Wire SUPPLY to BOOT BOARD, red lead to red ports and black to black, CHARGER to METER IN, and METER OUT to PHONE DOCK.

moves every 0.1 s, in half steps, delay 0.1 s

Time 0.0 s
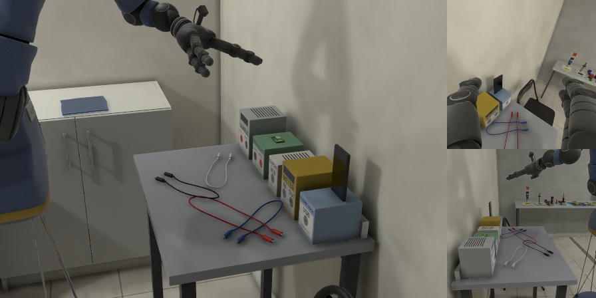C524 R505584581567529431431489428152t500408677i515590678m485590678e412472584

R496498501
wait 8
Rt500501500i500499500m500499500
R494496502t500509500i500491500m500491500
R492498502502500499500t500512500i500488500m500488500
R490500503504500499500t500511499i500489499m500489499
R490502501506502498500t500508499i500490499m500490499
R490502503508502498500t500506500i500489500m500489500
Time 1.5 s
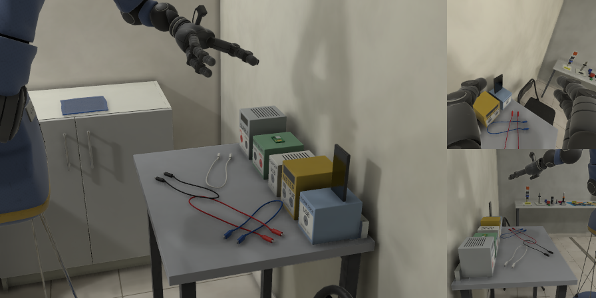C524 R504584581567530432431490428135t500420677i515578678m485578678e411472583

R491504505510502497500t500506500i500488500m500488500
R489508505512502497500t500506500i500488500m500488500
R490510507515502496500t500507500i500488500m500488500
R488512510519504495500t500508500i500488500m500488500
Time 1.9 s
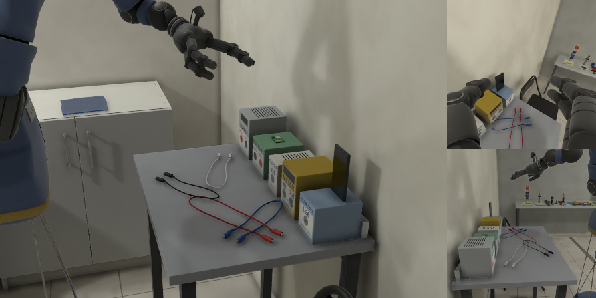C524 R502586581566533433430497429113t500428677i515564678m485564678e412471581

R488514510521506494500t500509500i500488500m500488500
R489518511526506495500t500509500i500488497m500488497
R489520513529506494500t500509500i500488491m500488491
R488522516531508493500t500510500i500487485m500487485
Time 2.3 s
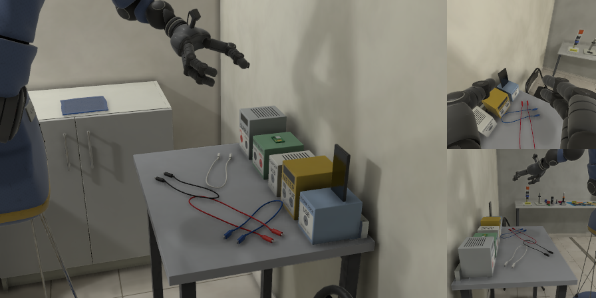C524 R500589583566541437428511432088t500439677i515549677m485549677e415470575

R488526516533510493500t500510500i500488486m500488486e525498462
R489528520538512494500t500511495i500489491m500489491e528498457
R489530520540514493500t500512489i500497497m500497497
R489532520542516495500t500512484i500497499m500497499
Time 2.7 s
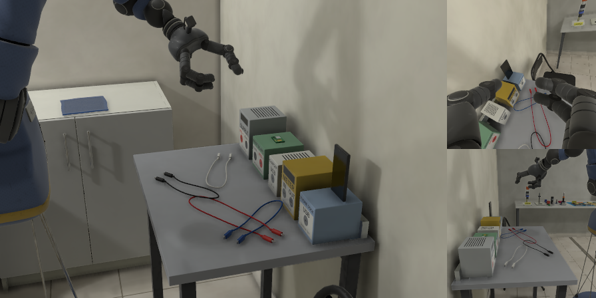C524 R498596587564552444424531442058t500451676i515532661m485532661e419469567

R489536522543518497500t500512487
R490536524545520496500t500509493
R490540524546520495500t500503503i500496499m500496499e549512439
R488540524547522497500t500494505i500499500m500499500e551514436
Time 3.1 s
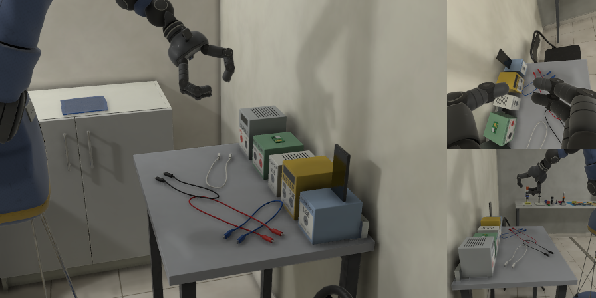C524 R497604591559566454420548466040t500467659i515530660m485530660e428469556

R488540524546524500500t500499498e554520433
R490542525546526500500t500502496e573532426
R490546525546526502500e597552415
R492546523545528504500t500503499e595554418
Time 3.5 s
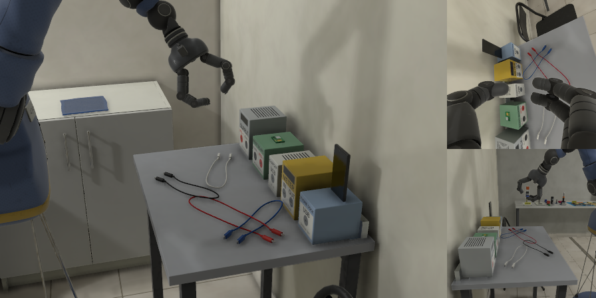C524 R495614597554578469417556498039t500467660i515528660m485528660e439474543

R492546523543528505500
R490542524541528505500
R488542524539526506500t500501500
R491542521538526508500
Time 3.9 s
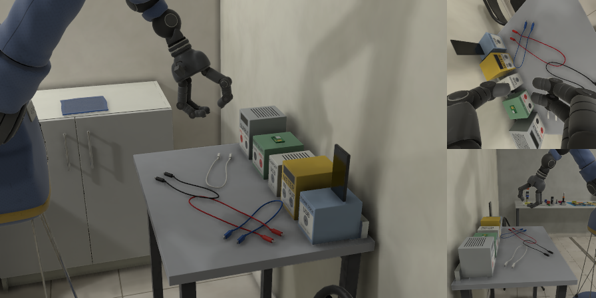C524 R493624602546587484419549533037t500469659i515528660m485528660e455483529

R493544521534526509500
R495542518532524510500e546548450
R493540519529522508500e541546453
R492536517527520509500e540546456
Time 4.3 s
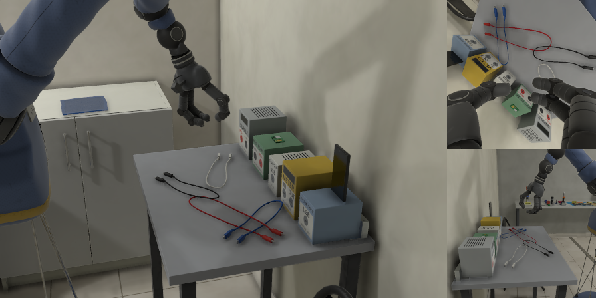C524 R492634607539592499425532558036t500470659i515528660m485528660e466493519

R494536514524520510500e541548460
R495536514521518509500e537548463
R495534512519514507500e535546468
R495530512517512508500e528540474
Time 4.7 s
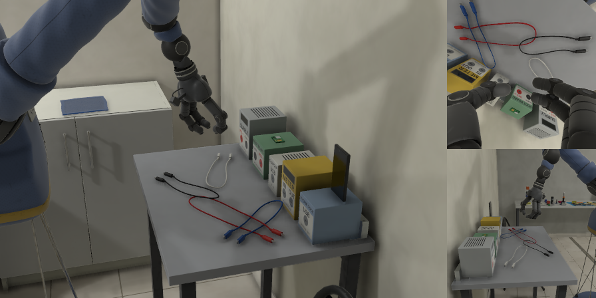C524 R491642610533594510434516573036t500470659i515528660m485528660e473501512

R496528509514512506500e528538476
R496528507510508506500e531546477
R496524507507506504500e535550476
R495522505507506502500e533552478
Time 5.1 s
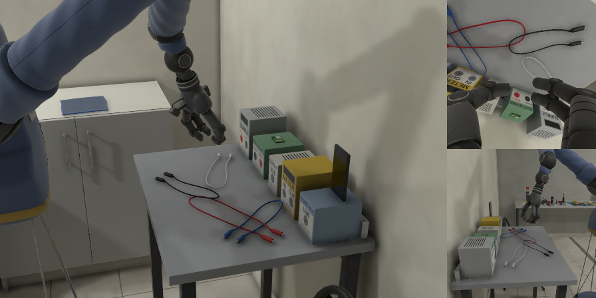C524 R491649612530594516440505580036t500470659i515528660m485528660e479509508

R497518505505504503500e530546479
R497516503502502501500e522534488
R497514503e515522494
R497508503502500499500e509514493
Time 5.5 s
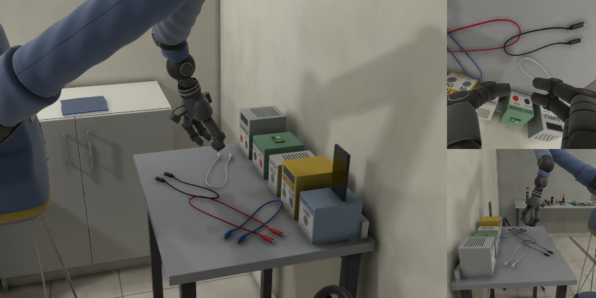C524 R491654613528594519442501582036t500470659i515528660m485528660e485517506

hold
hold
hold
R498498501
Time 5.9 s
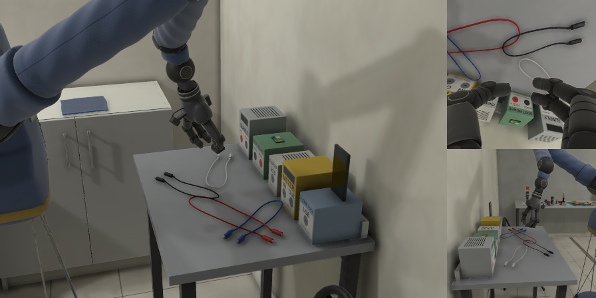C524 R490655613528594520442500582036t500470659i515528660m485528660e486518505

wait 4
R496496501
R494496502
hold
R497496503
hold
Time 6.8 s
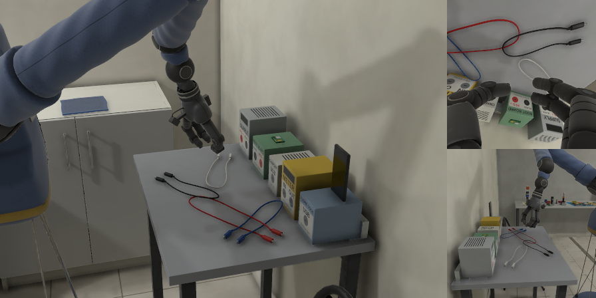C524 R490655613528594520442500582036t500470659i515528660m485528660e485518505

hold
R501504502499504504500t500509500i500495500m500495500
R502514501496510509500t500510500
R505524503494516514500t500504500i500495500m500495500
R505532505493518519500t500501500i500495500m500495500
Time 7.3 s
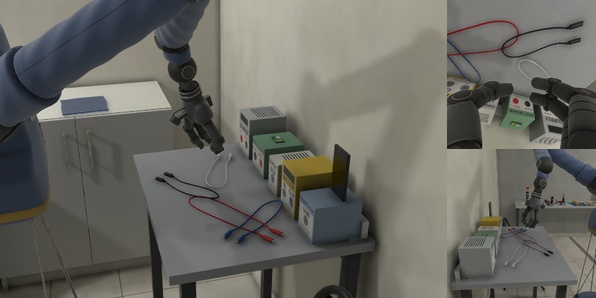C524 R491656613526595518445499584026t500476659i515525660m485525660e486519506

R508540506491522521500t500501500i500495500m500495500
R509548504490524524500e527536530
R511554503488526524500t500500499e529540538
R512558505489524522500t500505497i500495498m500495498e530548540
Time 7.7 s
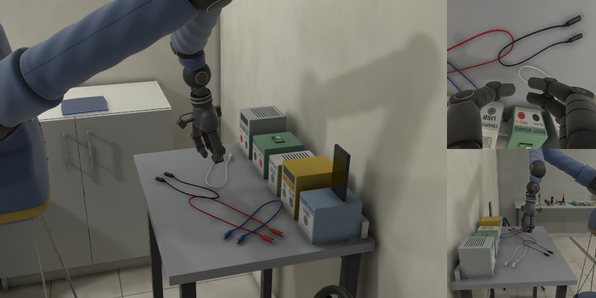C524 R492665614513599509459497591019t500478659i515520660m485520660e491525513

R510560506490518515500t500501499i500498499m500498499
R507558504492514510500t500505498i500495498m500495498
R505550503t500499501i500502501m500502501
R502542501
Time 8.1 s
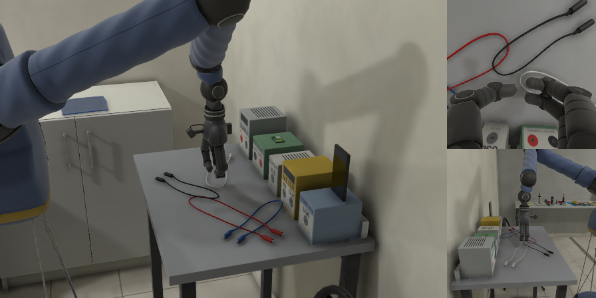C524 R495678614501600500473500596013t500481657i515516659m485516659e497535521

R500530500e510522508
R498522501
R497514503
R496512501500500500500
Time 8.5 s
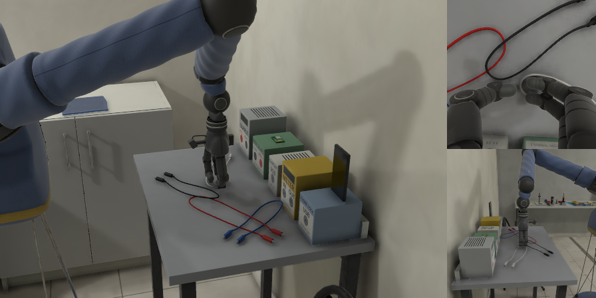C524 R495686614500600500474500596016t500480658i515518660m485518660e499540523

R498508501
R498506501
hold
hold
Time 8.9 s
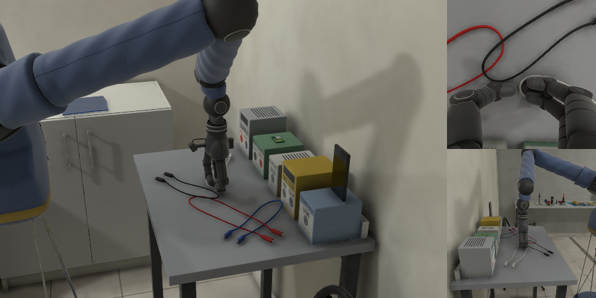C524 R495689614500600500474500596016t500480658i515518660m485518660e500541524

hold
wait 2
R498500501
R498502501
hold
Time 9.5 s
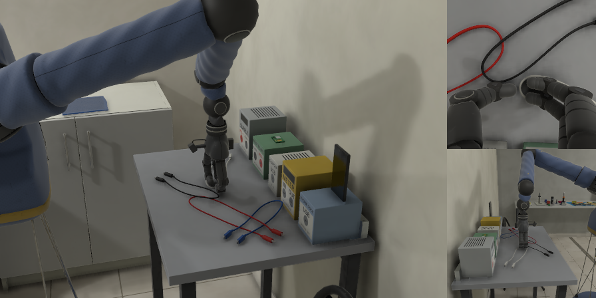C524 R495689614500600500474500596016t500480658i515518660m485518660e500542524

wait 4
R498500501
R498502501
R498502501
hold
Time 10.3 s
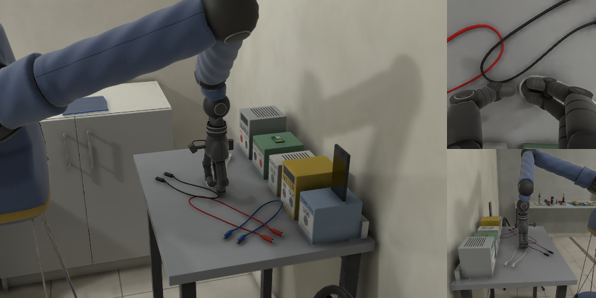C524 R495689614500600500474500596016t500480658i515518659m485518660e501542524

hold
hold
Ri500501502
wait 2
Rt500505500i500496501m500495500
R498500501
Ri500500501m500495500
Rt500503500i500501500m500495500
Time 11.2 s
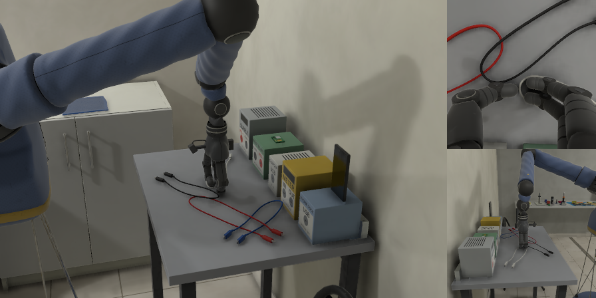C524 R495689614500600500474500596010t500483658i515517660m485515660e501542524

Rt500503500m500495500
Rt500503500m500495500
Rt500504500m500495500
Ri500501501m500495500
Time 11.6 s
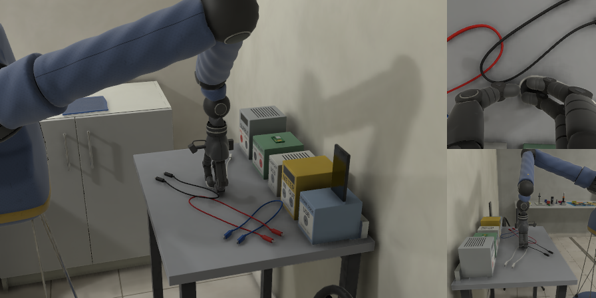C524 R495690614500600500474500596005t500486658i515518659m485510660e501542524

Rt500504500m500495500
Rt500504500m500495500
Rt500502498i500498500m500497498
Rt500509494i500491497m500491495
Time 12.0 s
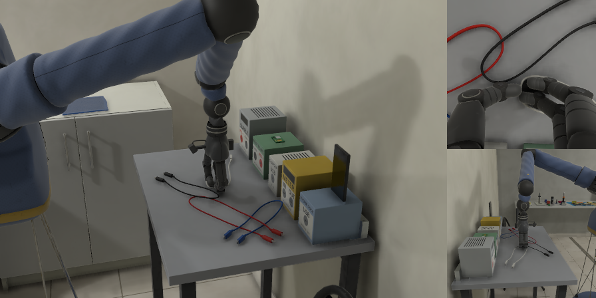C524 R495689614500600500474500596001t500489659i515519660m485506661e501542524

Rt500515489i500486493m500486490
Rt500516489i500486493m500485490
Rt500516489i500490495m500484490
Rt500516489i500494498m500483490
